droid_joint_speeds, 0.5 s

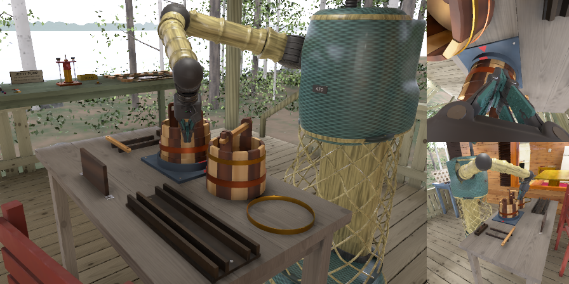R joints 109 32 63 102 -74 -97 6, 689 -168 940, -25 -37 -90, 84 -55 0, 0. Torso joints 623. Base. Camera 1326 688 1271, -63 -71 -32, -75 66 1

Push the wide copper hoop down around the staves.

[-0.09, 0.01, -0.05, 0.02, -0.09, 0.09, 0.02, 1.00, -0.001, 0.000, 0.000, 0.000]
